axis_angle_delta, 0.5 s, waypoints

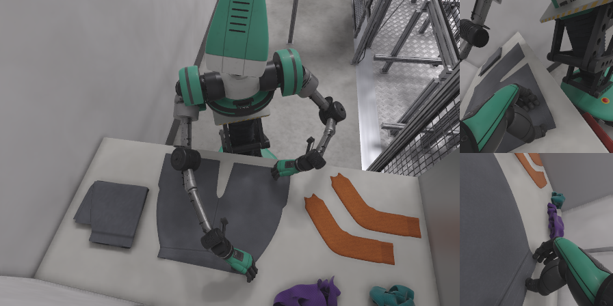R 741 -135 857, 39 -11 -91, 34 94 3, 41, tips 15 17 125, 21 73 126, 4 73 125, -12 74 122, -28 75 109. L 370 129 856, -1 0 -100, 35 94 -1, 40, tips 15 -19 124, 21 -74 126, 4 -74 125, -12 -74 122, -28 -77 109. Base. Camera 840 -116 1950, -50 2 -87, 17 98 -8

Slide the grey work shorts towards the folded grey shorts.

right position: -0.1 -0.6 -0.5; rotation: 0.24 0.96 0.16 0.2; gripper: 2.0; thumb: 0.1 1.1 -0.1; index: 0.0 -1.3 -0.1; middle: 0.0 -1.0 0.0; ring: 0.0 -1.0 0.0; little: 0.0 -1.0 0.0
left position: -0.2 -0.5 -0.3; rotation: 0.98 0.14 -0.12 0.5; gripper: 2.4; thumb: 0.0 -0.7 0.0; index: 0.0 1.0 0.0; middle: 0.0 0.9 0.0; ring: 0.0 1.0 0.0; little: 0.0 0.9 0.0
base: 0.0 0.0 0.0
